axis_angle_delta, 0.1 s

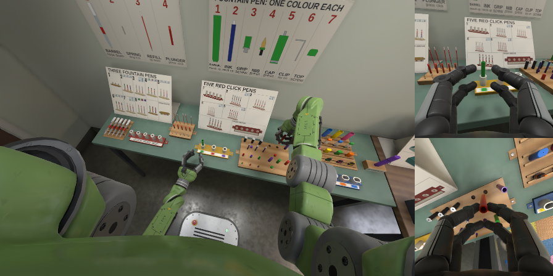R 599 -286 119, 1 0 -100, -38 -92 0, 8, tips 18 -12 146, 18 12 147, -18 7 144, -18 -7 144. L 431 148 77, 99 -16 -2, -16 -99 0, 26, tips 18 21 147, 18 -21 147, -18 -21 147, -18 21 147. Base. Camera 100 14 832, 51 11 -86, 22 -98 0

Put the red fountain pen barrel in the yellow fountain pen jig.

right position: -1.1 4.2 2.5; rotation: -0.12 0.99 -0.04 0.7; gripper: 0.0; thumb: 0.0 0.7 -0.3; index: 0.0 -1.0 -0.4; middle: 0.0 -0.1 0.0; ring: 0.0 0.1 0.0
left position: 0.0 0.0 0.0; rotation: -0.99 -0.16 0.04 0.1; gripper: 2.6; thumb: 0.0 0.1 0.0; index: 0.0 0.0 0.0; middle: 0.0 0.0 0.0; ring: 0.0 0.0 0.0
base: 0.0 0.0 0.0
